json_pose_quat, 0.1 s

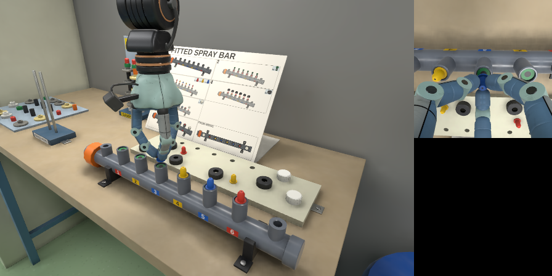R 416 34 120, -4 -4 -100, 49 87 -6, 8, tips 0 -13 147, 11 6 146, -9 5 147. Base. Camera 118 -289 353, 73 52 -43, 58 -81 1
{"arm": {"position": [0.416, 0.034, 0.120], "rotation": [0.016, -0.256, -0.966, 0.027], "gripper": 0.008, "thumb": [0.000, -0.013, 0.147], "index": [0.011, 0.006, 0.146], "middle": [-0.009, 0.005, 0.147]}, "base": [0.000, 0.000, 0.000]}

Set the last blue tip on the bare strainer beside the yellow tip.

{"arm": {"position": [0.415, 0.033, 0.112], "rotation": [0.016, -0.257, -0.966, 0.027], "gripper": 0.000, "thumb": [0.000, -0.009, 0.145], "index": [0.005, 0.003, 0.144], "middle": [-0.003, 0.002, 0.144]}}
